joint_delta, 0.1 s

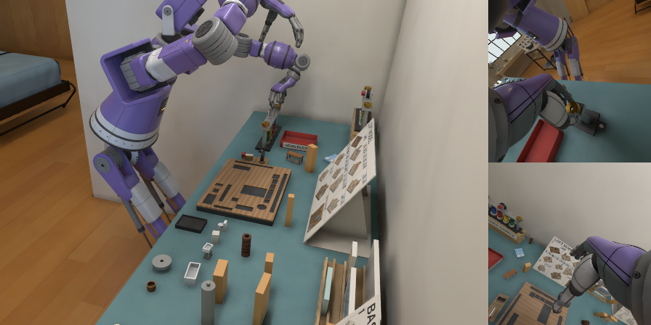R joints 140 20 -61 95 79 -115 69, 463 -27 1304, 0 0 -100, 100 0 0, 96, tips 15 -12 123, 21 106 124, 4 106 125, -13 107 122. L joints 103 69 -89 66 116 -106 -135, 401 448 919, 0 -1 -100, 69 72 0, 20, tips 23 -30 124, 23 -68 126, 5 -61 124, -10 -40 61. Torso joints 434. Base. Camera 677 -1296 1552, -21 86 -47, 96 26 6

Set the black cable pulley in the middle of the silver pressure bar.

R501499501501501499502500 L501503500504492494492486t487479492i499514496m501504498r500499498 B500500500
